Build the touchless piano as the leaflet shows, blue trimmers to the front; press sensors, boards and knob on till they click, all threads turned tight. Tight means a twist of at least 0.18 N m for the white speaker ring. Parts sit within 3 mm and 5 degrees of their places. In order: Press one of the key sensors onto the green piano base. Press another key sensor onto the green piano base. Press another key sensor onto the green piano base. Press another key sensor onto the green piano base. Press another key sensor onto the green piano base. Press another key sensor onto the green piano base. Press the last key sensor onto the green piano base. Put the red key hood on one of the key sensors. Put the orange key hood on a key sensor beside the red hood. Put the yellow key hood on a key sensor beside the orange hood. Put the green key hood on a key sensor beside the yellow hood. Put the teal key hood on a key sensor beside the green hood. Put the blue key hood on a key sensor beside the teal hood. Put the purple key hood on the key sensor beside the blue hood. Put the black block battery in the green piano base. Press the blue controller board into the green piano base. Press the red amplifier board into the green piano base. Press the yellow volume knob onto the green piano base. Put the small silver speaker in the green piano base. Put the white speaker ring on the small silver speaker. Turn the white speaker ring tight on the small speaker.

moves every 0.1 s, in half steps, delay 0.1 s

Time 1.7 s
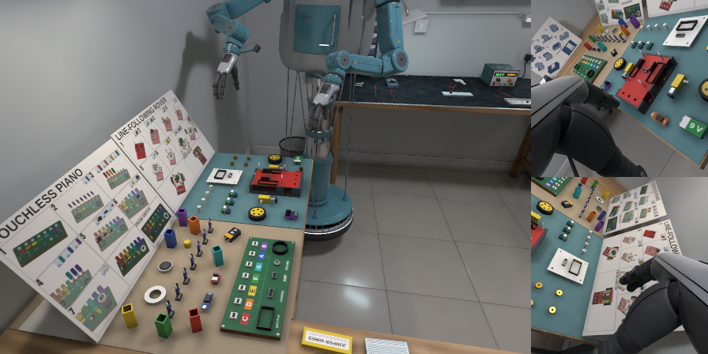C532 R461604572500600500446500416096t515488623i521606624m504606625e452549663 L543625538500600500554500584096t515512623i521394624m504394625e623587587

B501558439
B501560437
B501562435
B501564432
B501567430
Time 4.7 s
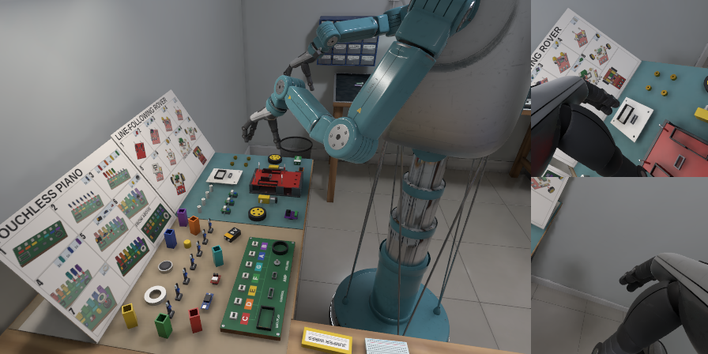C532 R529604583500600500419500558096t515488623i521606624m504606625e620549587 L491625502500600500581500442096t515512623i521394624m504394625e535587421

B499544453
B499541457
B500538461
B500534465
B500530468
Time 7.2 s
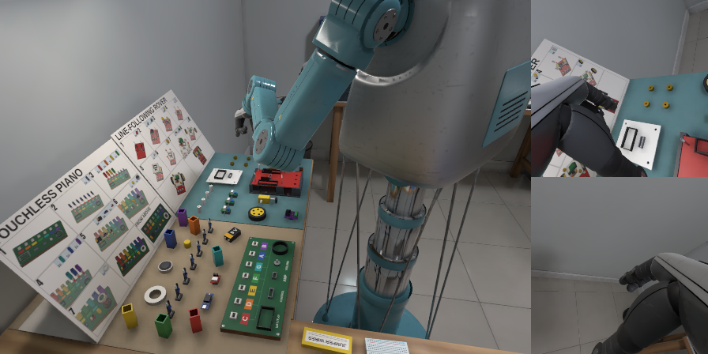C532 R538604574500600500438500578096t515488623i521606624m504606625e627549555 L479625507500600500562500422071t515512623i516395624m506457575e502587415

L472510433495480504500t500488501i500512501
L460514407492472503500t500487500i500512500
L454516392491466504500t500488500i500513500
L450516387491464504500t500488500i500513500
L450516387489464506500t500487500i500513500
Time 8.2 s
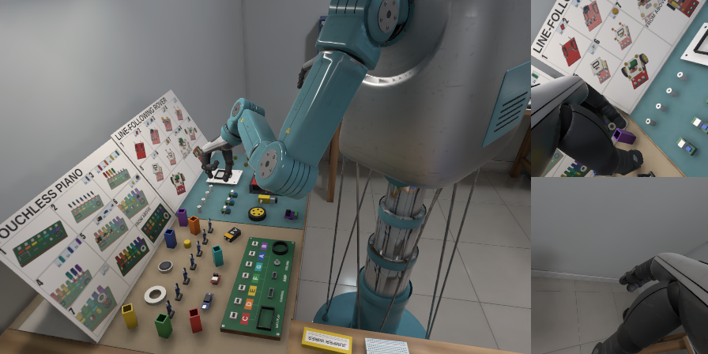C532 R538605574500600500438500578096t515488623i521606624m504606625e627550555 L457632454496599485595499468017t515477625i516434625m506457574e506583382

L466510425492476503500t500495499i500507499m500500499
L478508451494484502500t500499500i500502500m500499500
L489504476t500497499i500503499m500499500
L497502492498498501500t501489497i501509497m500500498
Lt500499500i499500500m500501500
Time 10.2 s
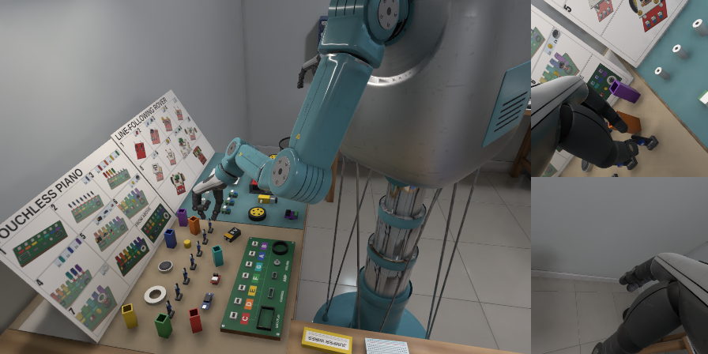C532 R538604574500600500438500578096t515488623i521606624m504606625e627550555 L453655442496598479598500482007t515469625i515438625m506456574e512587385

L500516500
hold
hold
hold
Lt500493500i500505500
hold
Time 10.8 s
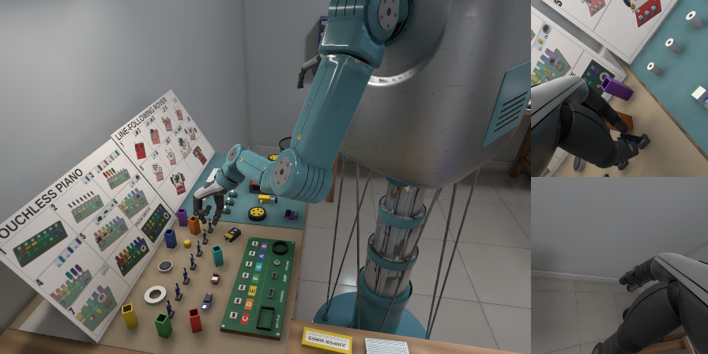C532 R538604574500600500438500578096t515488623i521606624m504606625e627550555 L453658443496598480598500482006t515469625i515438625m506456574e512587386

Lt500494500i501506500
Lt500494500i501506500
Lt500496500i501506500
Lt500497499i500503499
Lt501493497i501506497m500500498
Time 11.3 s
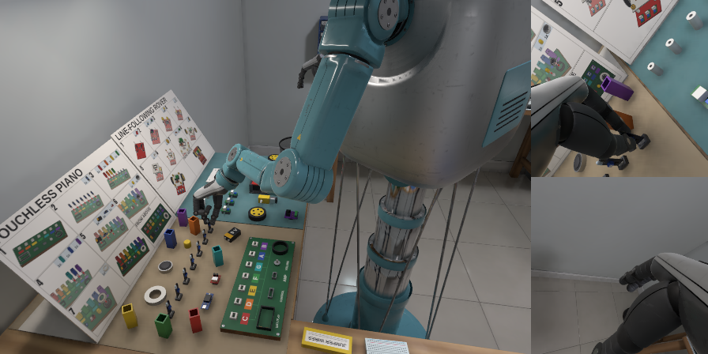C532 R538604574500600500438500578096t515488623i521606624m504606625e627550555 L453658443496598480598500482000t515462626i516444627m506456574e512587386

Lt502489496i502509496m500500497
Lm500500497
Lt501488496i501509497m500500497
Lt501489497m500500497
Lm500500497
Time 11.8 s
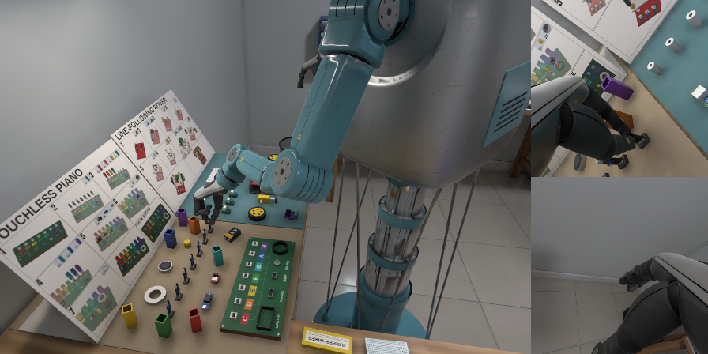C532 R538604574500600500438500578096t515488623i521606624m504606625e627550555 L453658442496598480598500482000t515460624i516446626m506456570e512587386

Lm500500497
L500492500
L502478499t503489497m500500497
L517466490499500498500
L548462471499496496500m500500497
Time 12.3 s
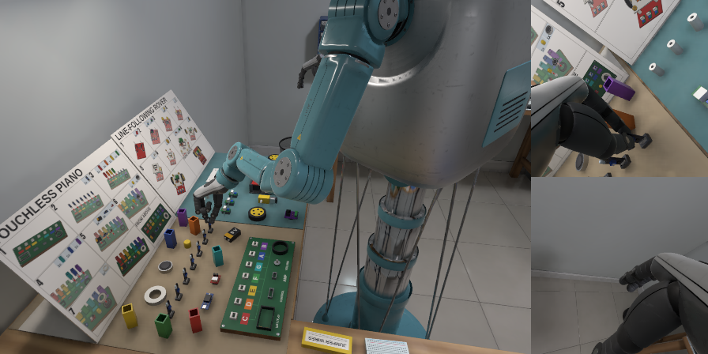C532 R538605574500600500438500578096t515488623i521606624m504606625e627550555 L454655442496598480598500482000t515460625i516446626m506456566e512586383

L576470455500494493500
L595486446500492493500e547484440
L601498444497492492500t502490496m500499499
L599502446497492492500
L581500454498492494500
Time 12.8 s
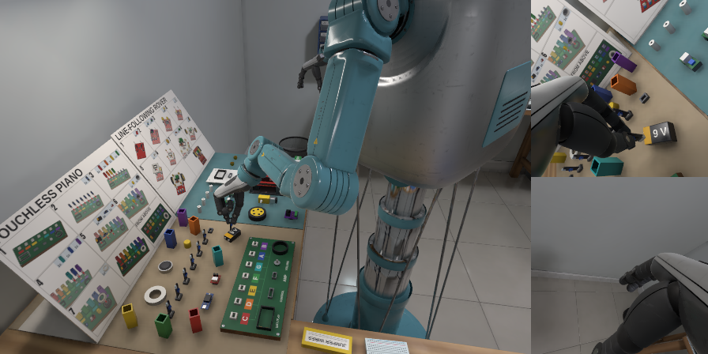C532 R538604574500600500438500578096t515488623i521606624m504606625e627550555 L476650430503598479599494488000t515459625i516446626m506455563e525582368

L556500468499494496500
L531502482
L512502493
L502500499499500498500
L500500500
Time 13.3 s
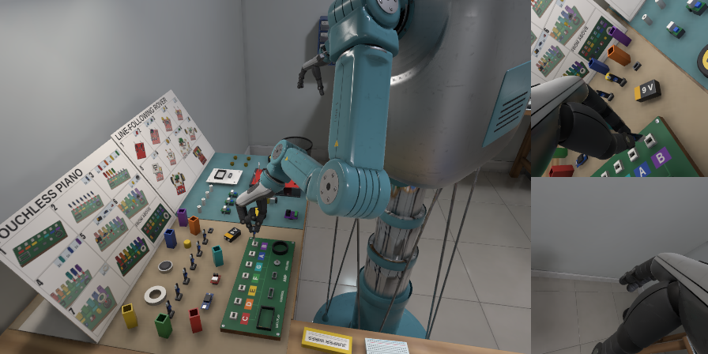C532 R538604574500600500438500578096t515488623i521606624m504606625e627550555 L486650424506597479599492491000t515460624i516446626m506455563e531580365

hold
L500500500502502499500
L500502497503506498500
L500506497503508498500
L502514499
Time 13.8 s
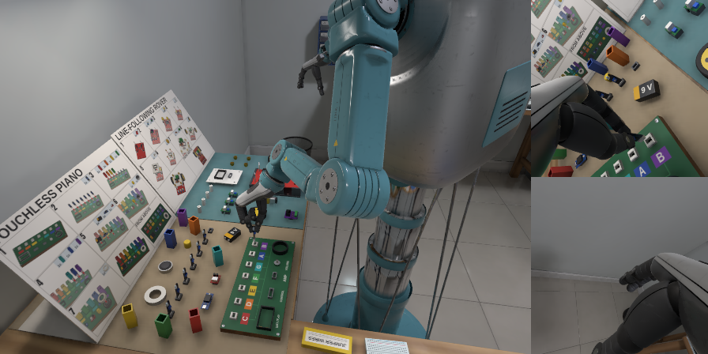C532 R538604574500600500438500578096t515488623i521606624m504606625e627550555 L486650423507598479599490488000t515460624i516446626m506455563e530579363

L502518499
L500518500
L500512500
hold
hold
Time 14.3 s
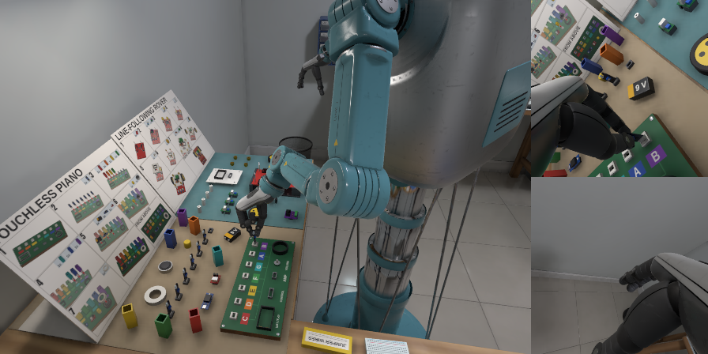C532 R538604574500600500438500578096t515488623i521606624m504606625e627550555 L486653423507598480599491487000t515459624i516446626m506455563e530579364

L500510497t503489497i502511496e494498499
L500514497t503488496i502512495
L502516496
L503516498
L503516498t504487496i502512496
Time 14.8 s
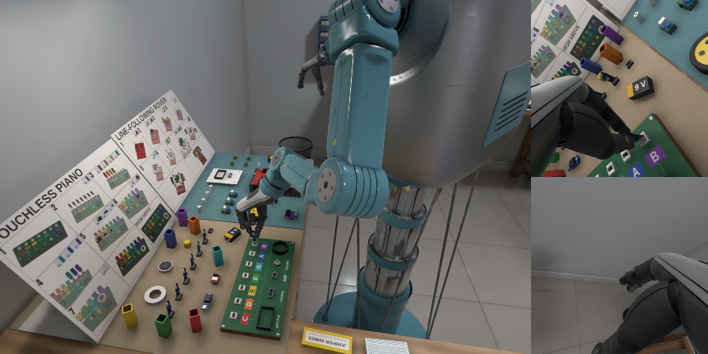C532 R538605574500600500438500578096t515488623i521606624m504606625e627549555 L487654423507598480599491487000t514459624i516447625m506455563e530579364

L502514496
L502514496
hold
hold
L500506497t502487495
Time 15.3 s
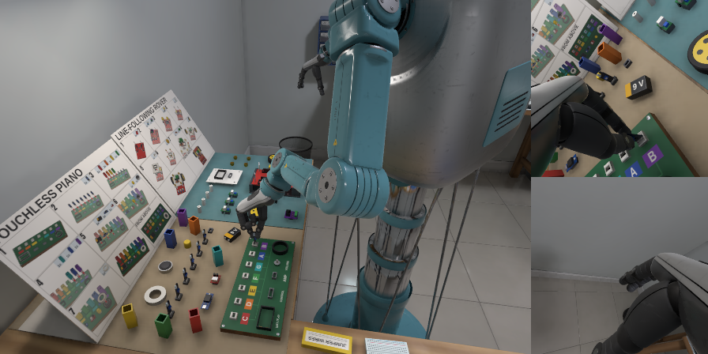C532 R538604574500600500438500578096t515488623i521606624m504606625e627549555 L487655423507598480599491487000t514460625i516447626m506455563e530580364

L499500498t502490497i502509497
L497498500t501497499i501503499
L499498498t500501500i500500499
Lt499501500i499499500
Lt499502500i499498500
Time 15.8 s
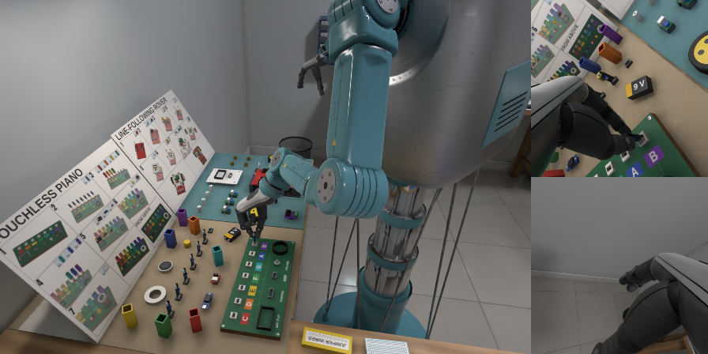C532 R538604574500600500438500578096t515488623i521606624m504606625e627549555 L486654423507598480599490487000t514462625i516446626m506455563e530579364

L500498500t500502500i500498500
L500494500t500505500i499495500m500500502
L500478500t501507500i499492500m500500504
L494462502i499494500m500500505
L468454504506502501500m500501504
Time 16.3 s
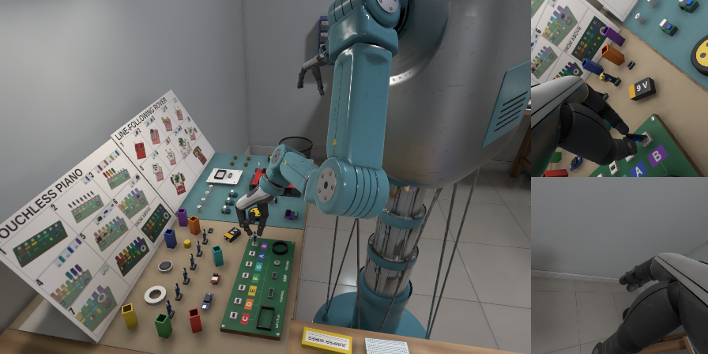C532 R538604574500600500438500578096t515488623i521606624m504606625e627549555 L486650423507598480599490487006t515468625i515439626m507455567e529578363

L440458510510502503500m500500503
L411482514514502505500m500502505e450488500
L392510519519504506500e446494511
L389522518519504506500m500501504e449498518
L398522517518502507500e457502522
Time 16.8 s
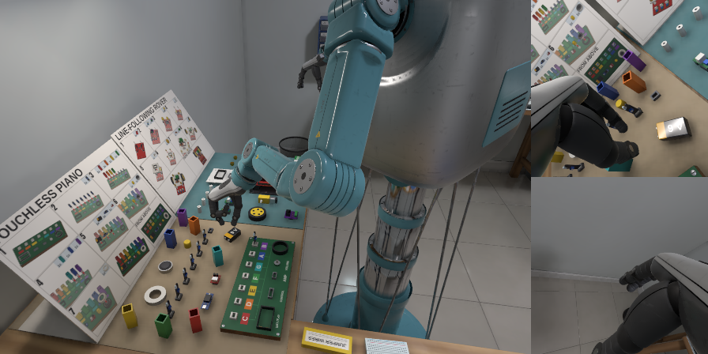C532 R538605574500600500438500578096t515488623i521606624m504606625e627549555 L463647428503600493599496483007t515470625i515437626m507457573e517576364

L422516513515502506500m500499501
L450512507
L477506502504500502500
hold
hold
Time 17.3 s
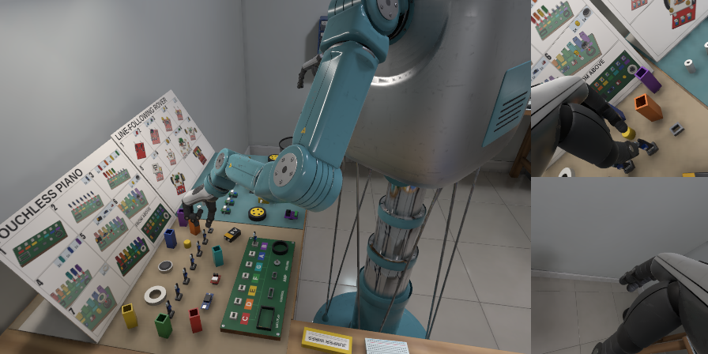C532 R538604574500600500438500578096t515488623i521606624m504606625e627549555 L451650430500600500598500482007t515470625i515437626m507457574e512576367

hold
L501508502500502500500
L501516502
L501528502500502500500
L500534500
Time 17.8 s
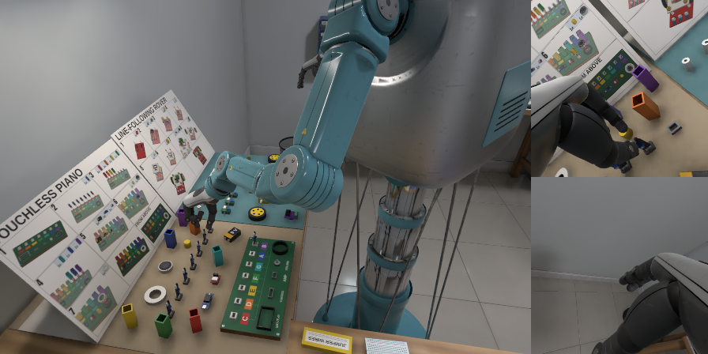C532 R538604574500600500438500578096t515488623i521606624m504606625e627549555 L451653430500600500598500481008t515470625i515437626m507457574e512578368

L500530500
L500520500
L500510500
hold
hold
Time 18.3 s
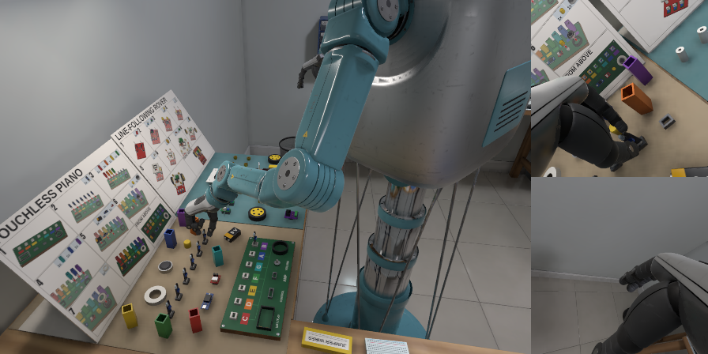C532 R538604574500600500438500578096t515488623i521606624m504606625e627549555 L451658430500600500598500481008t515470625i515437626m507457574e513580370

Lt500496500i500504500
Lt500493500i501506500
Li501506500
Lt500494500i501506500
Lt500494500i500506500
Lt500497499
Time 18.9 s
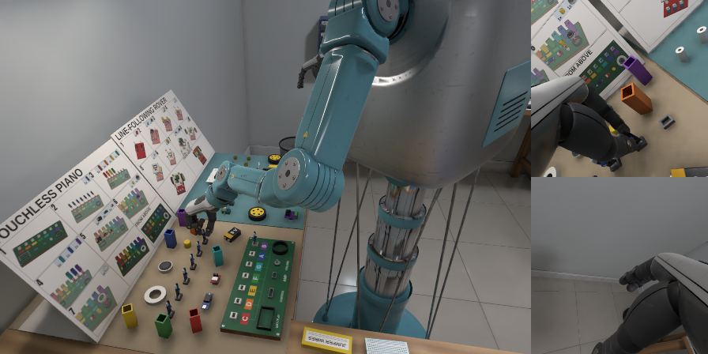C532 R538604574500600500438500578096t515488623i521606624m504606625e627549555 L451658430500600500598500481000t515463625i516444626m507456574e513580370

Lt501495498i501505498
Lt501491496i501508496m500500497
Lt501489496i501508496
Li502508497m500500497
Lm500500497
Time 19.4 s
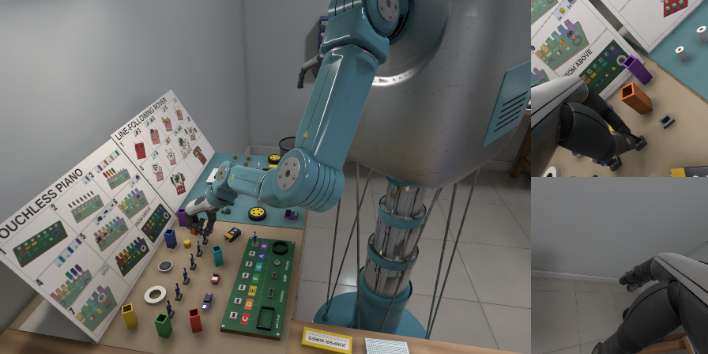C532 R538604574500600500438500578096t515488623i521606624m504606625e627549555 L451658430500600500598500481000t515460624i516446625m507456571e513580370

L498500501m500500497
Li501509497m500500497
hold
Lm500500497
L500492500
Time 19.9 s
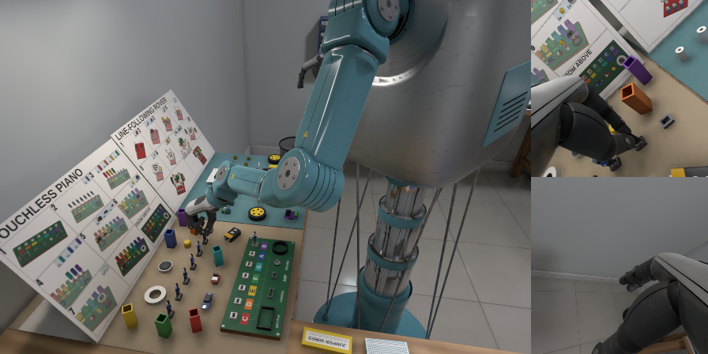C532 R538604574500600500438500578096t515488623i521606624m504606625e627549555 L451658430500600500598500481000t515460624i517447625m507456567e513580370

L500478500m500500497
L518466491
L549462476499496496500
L578472461500494493500m500499499
L595486454498492491500e555472446
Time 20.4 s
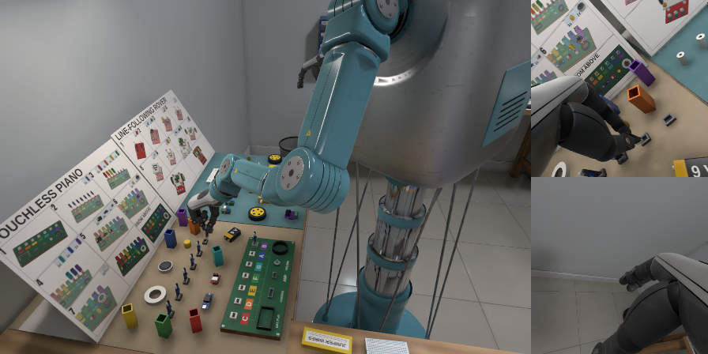C532 R538605574500600500438500578096t515488623i521606624m504606625e627549555 L458651427502600500598498483000t515460624i517447625m507456564e518575362

L601496452498492491500
L600500453497494490500
L583502460498494491500
L557502472
L531502484499498496500
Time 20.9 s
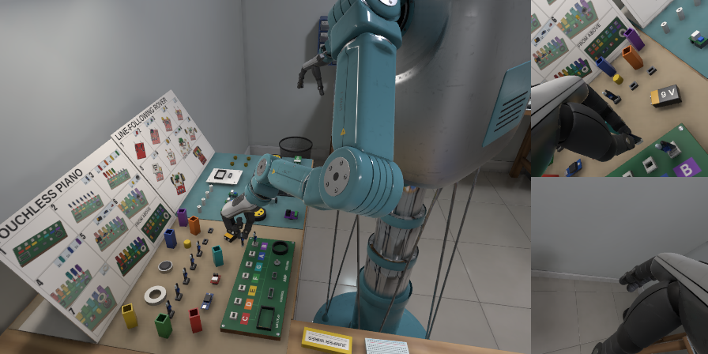C532 R538604574500600500438500578096t515488623i521606624m504606625e627549555 L482650415509600499599491489000t515460624i517447625m507455563e534569353

L512500493
hold
Lt502491498
hold
L500502500500498500500
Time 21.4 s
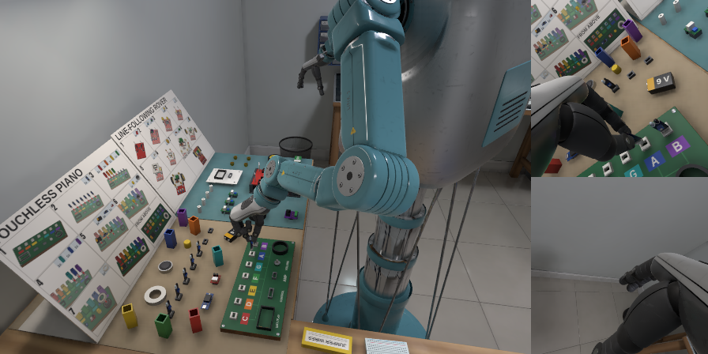C532 R538604574500600500438500578096t515488623i521606624m504606625e627549555 L485650414511599499599489489000t515460624i517447625m507455563e535568352

L499502498500492500500
L499506498500490500500
L500514500
L502518499
L502518499e497504502
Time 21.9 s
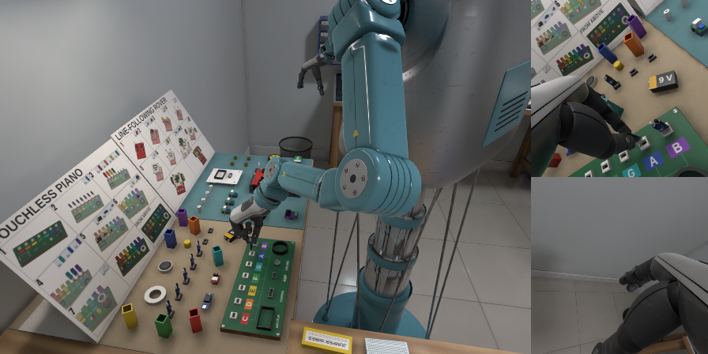C532 R538604574500600500438500578096t515488623i521606624m504606625e627549555 L485652414511599499599489494000t515460625i517447626m507455563e536571354

L500514500
hold
hold
L500506497500500500500
hold
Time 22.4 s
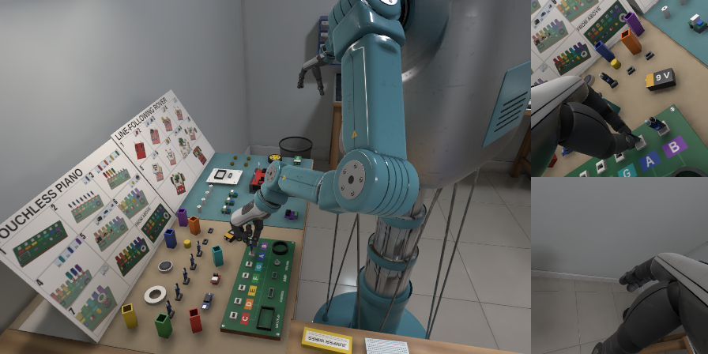C532 R538604574500600500438500578096t515488623i521606624m504606625e627550555 L485653414511599500599489494000t515460625i517447625m507455563e536571354

hold
L500510497t503489496i501511496
L500514497
L502516496t503489496
L502518496
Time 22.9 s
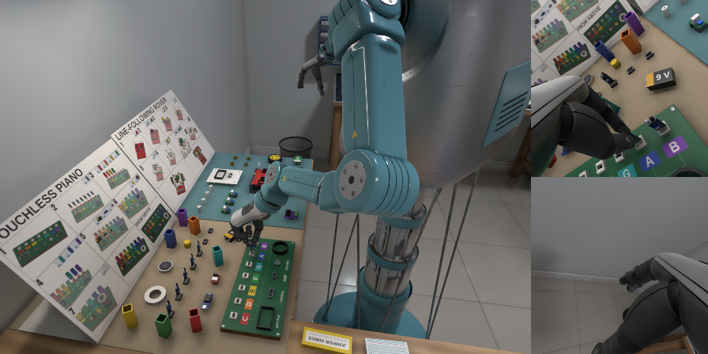C532 R538604574500600500438500578096t515488623i521606624m504606625e627550555 L484654414510599500599490494000t515459624i516447626m507455563e536571354

L503516498
L503516498
L502516496
Lt501489496i502510496
Lt501494498i501506498m500500501
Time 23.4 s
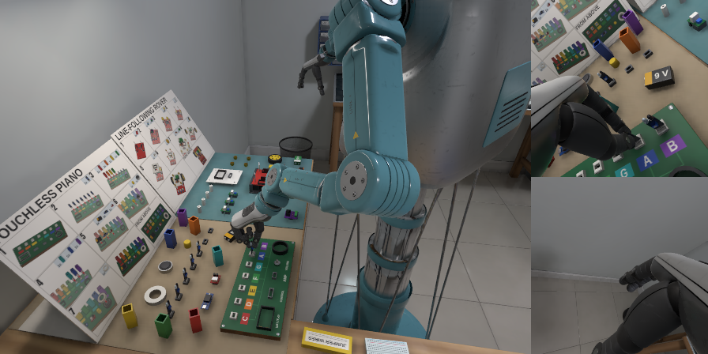C532 R538604574500600500438500578096t515488623i521606624m504606625e627550555 L485655414510599500599490494000t515460624i516447625m507455563e536572355

hold
L502514496m500501503
L500506497
L498500497t501494499i501504499
L496498498t500498500i500501500m500499499
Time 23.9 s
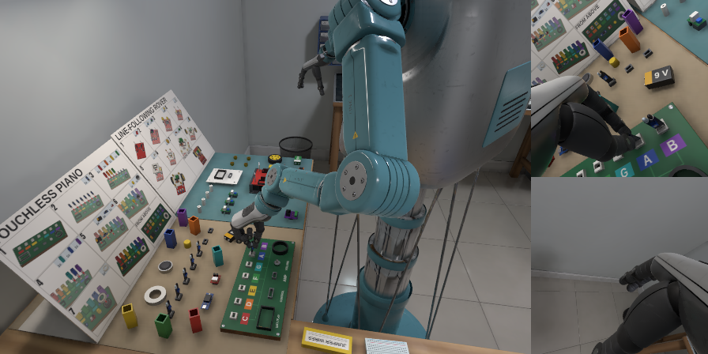C532 R538605574500600500438500578096t515488623i521606624m504606625e627550555 L485655414511599500599489494000t515461624i517448625m507456566e536571354

Lt500501500i500499500m500499498
L500498500i500499500
Lt500502499i500498499
Lt500502500i500497500
L500496500t500506500i499493500m500501501
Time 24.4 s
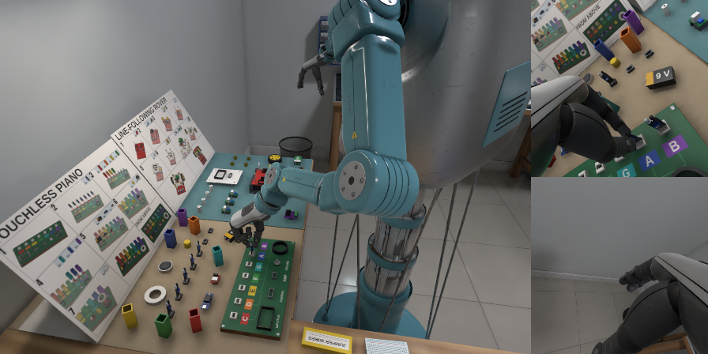C532 R538604574500600500438500578096t515488623i521606624m504606625e627550555 L484654414511599500599489494000t515464624i517445625m507455564e536571354

L500480500t501506500i499493500m500502504
L493464500t501504500i499494500m500500503
L462458503500504503500m500500503
L427464510500508507500m500500502
L401484514502510509500e426494508
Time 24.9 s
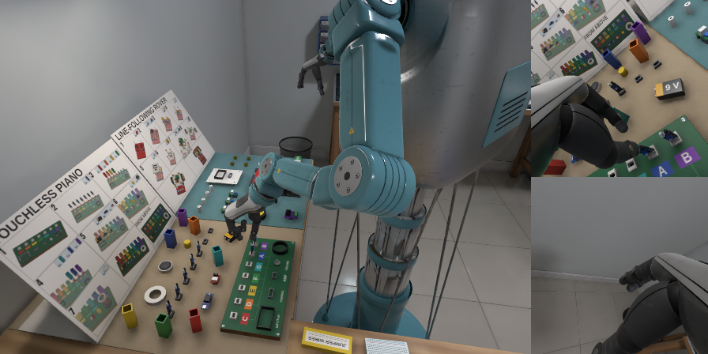C532 R538604574500600500438500578096t515488623i521606624m504606625e627550555 L477646414508600500599492491007t515469624i516437625m507456569e530569353

L389502516502512509500m499500502e419498518
L391508514502512509500m499500502e426502525
L400510513500510510500m500500502e439506528
L430514510500508507500m500500502
L461518504501504504500m500500502
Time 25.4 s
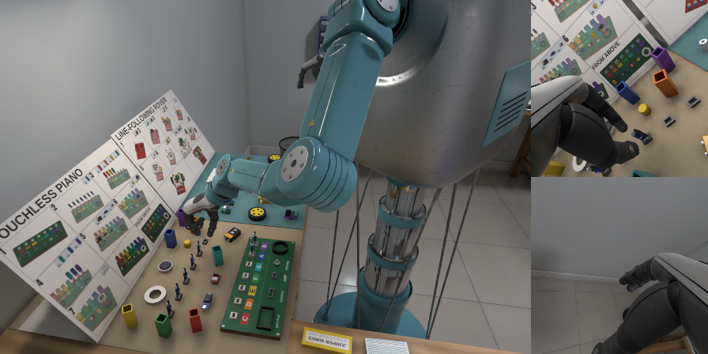C532 R538605574500600500438500578096t515488623i521606624m504606625e627549555 L451648418501600500598499482007t515469625i515437625m506457571e512569359

L484512502m500500502
Lm500500502
hold
hold
L502510499
L502518499500502500500
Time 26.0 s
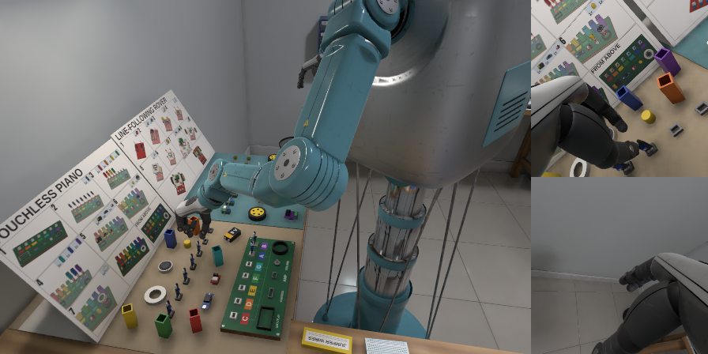C532 R538604574500600500438500578096t515488623i521606624m504606625e627549555 L449650418500600500598500481007t515469625i515437625m506457574e512571360

L500528500
L501532502
L501530502
L502522499
L499510498
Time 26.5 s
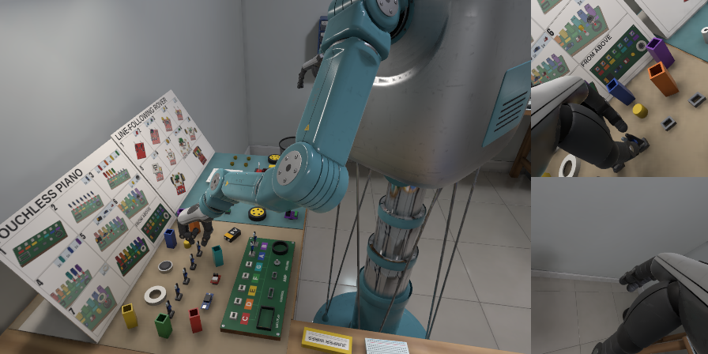C532 R538604574500600500438500578096t515488623i521606624m504606625e627549555 L449657419500600500598500480007t515469625i515437625m506457574e513574363

hold
L500500500
Lt500497500i500502500
Lt499495500i500505500
Lt499495500
Lt500495500i501505500
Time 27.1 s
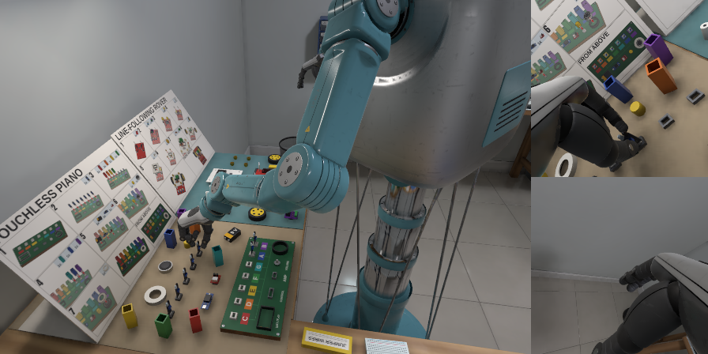C532 R538604574500600500438500578096t515488623i521606624m504606625e627549555 L449658418500600500598500480003t515466625i516440626m506457574e513574364

Lt500495500i500505500
Lt500495500i500505500
Li501506500
Lt501496499i501504499
Lt501492497i501507497m500500498
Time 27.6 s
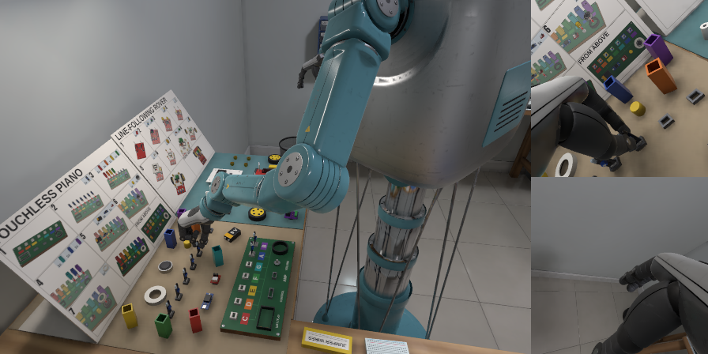C532 R538604574500600500438500578096t515488623i521606624m504606625e627549555 L449658418500600500598500480000t515462625i516445626m506457574e513574364

Lt501490496i501508496m500500497
Lm500500497
Lt501490497i502509497m500500497
Lm500500497
Lm500500497
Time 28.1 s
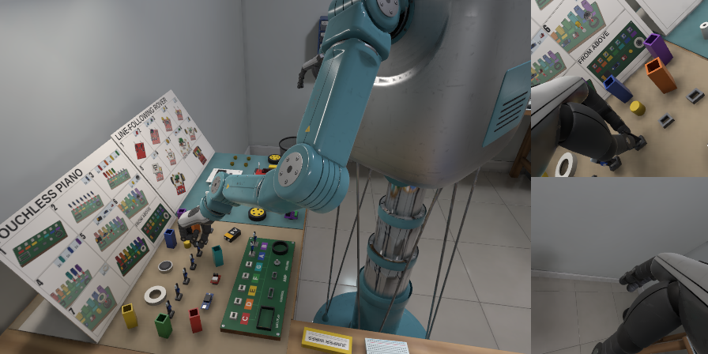C532 R538604574500600500438500578096t515488623i521606624m504606625e627549555 L449658418500600500598500480000t515460624i517446625m506457570e513574364

hold
L498498501m500500497
L498486501
L498466501m500500497
L502434499
